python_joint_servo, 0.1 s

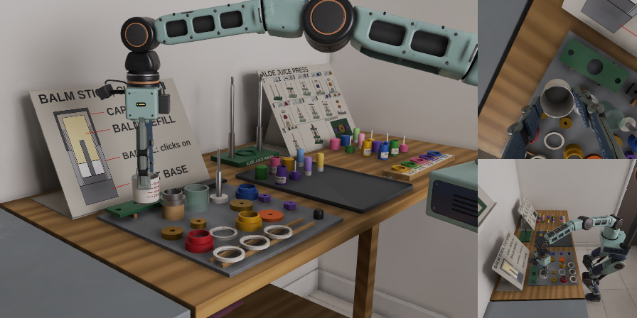R joints -38 70 17 31 -16 80 -11, 545 476 120, 0 1 -100, 85 -53 0, 54. Torso joints 319. Base. Camera -430 936 441, 79 -56 -26, -58 -82 1
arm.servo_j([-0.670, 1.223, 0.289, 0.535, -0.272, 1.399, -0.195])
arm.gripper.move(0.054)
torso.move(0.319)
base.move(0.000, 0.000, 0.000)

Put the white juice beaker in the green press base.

arm.servo_j([-0.669, 1.226, 0.289, 0.541, -0.273, 1.391, -0.194])
arm.gripper.move(0.048)
torso.move(0.345)
